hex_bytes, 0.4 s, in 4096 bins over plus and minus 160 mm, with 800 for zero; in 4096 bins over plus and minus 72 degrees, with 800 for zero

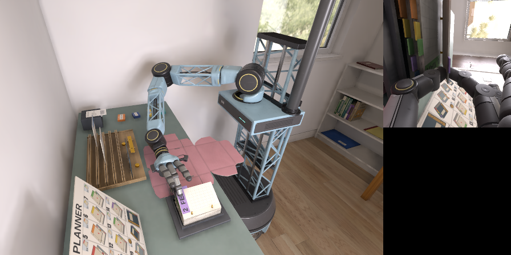R -27 635 519, 42 21 -88, 5 -98 -21, 0, tips 0 -12 175, 30 94 177, 0 9 178, -30 94 177. Base. Camera 717, 2 55 84, 100 -3 0

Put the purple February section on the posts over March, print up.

91F7FD810800800800FFF8007B88238008627D580086D83A80086A7CB800800800
